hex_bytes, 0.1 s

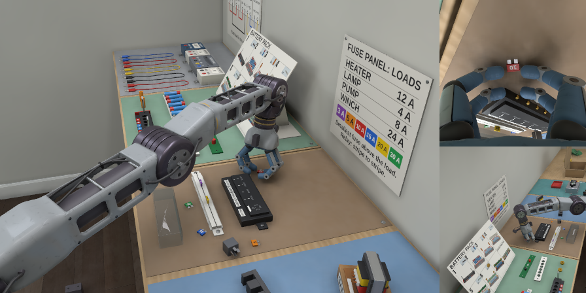R 104 676 953, -10 98 -17, 85 0 -53, 22, tips 18 -19 130, 18 19 130, -18 19 131, -18 -19 130. Base. Camera 681, 0 52 85, 100 1 0

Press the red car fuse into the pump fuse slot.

8087FA81C8097FC832DA38008198008007E17FF8007DD802800825801800800800
